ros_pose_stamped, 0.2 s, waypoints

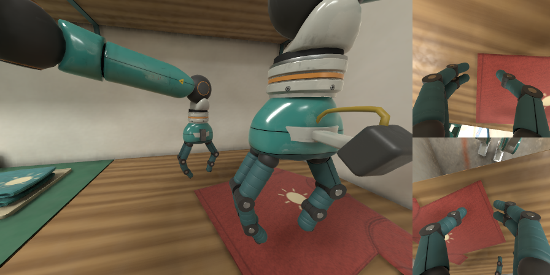R 358 -17 144, 0 0 -100, -36 93 0, 48, tips 0 -35 145, 12 29 146, -12 29 146. L 560 168 86, 0 1 -100, 66 -75 -1, 48, tips 0 36 146, 12 -29 147, -12 -29 147. Base. Head 18 14. Camera 197 28 285, 92 29 -24, 30 -95 0
right_pose: {position: {x: 0.3583, y: -0.0166, z: 0.1439}, orientation: {x: 0.183, y: -0.983, z: 0.001, w: 0.001}}
right_gripper: {position: 0.0476}
right_thumb: {thumb_x: 0.0000, thumb_y: -0.0353, thumb_z: 0.1454}
right_index: {index_x: 0.0115, index_y: 0.0295, index_z: 0.1464}
right_middle: {middle_x: -0.0115, middle_y: 0.0295, middle_z: 0.1464}
left_pose: {position: {x: 0.5602, y: 0.1677, z: 0.0857}, orientation: {x: -0.936, y: -0.353, z: 0.000, w: 0.004}}
left_gripper: {position: 0.0481}
left_thumb: {thumb_x: 0.0000, thumb_y: 0.0358, thumb_z: 0.1457}
left_index: {index_x: 0.0115, index_y: -0.0294, index_z: 0.1465}
left_middle: {middle_x: -0.0115, middle_y: -0.0294, middle_z: 0.1465}
base: {forward: 0.0000, left: 0.0000, turn_left: 0.000}
head: {pan: 0.305, tilt: 0.247}

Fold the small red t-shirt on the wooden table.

right_pose: {position: {x: 0.3566, y: -0.0198, z: 0.1270}, orientation: {x: 0.212, y: -0.977, z: 0.001, w: 0.001}}
right_gripper: {position: 0.0401}
right_thumb: {thumb_x: 0.0000, thumb_y: -0.0282, thumb_z: 0.1444}
right_index: {index_x: 0.0115, index_y: 0.0251, index_z: 0.1459}
right_middle: {middle_x: -0.0115, middle_y: 0.0251, middle_z: 0.1459}
left_pose: {position: {x: 0.5619, y: 0.1672, z: 0.0787}, orientation: {x: -0.935, y: -0.353, z: 0.000, w: 0.004}}
left_gripper: {position: 0.0415}
left_thumb: {thumb_x: 0.0000, thumb_y: 0.0292, thumb_z: 0.1446}
left_index: {index_x: 0.0115, index_y: -0.0261, index_z: 0.1460}
left_middle: {middle_x: -0.0115, middle_y: -0.0261, middle_z: 0.1460}
base: {forward: 0.0001, left: 0.0000, turn_left: 0.000}
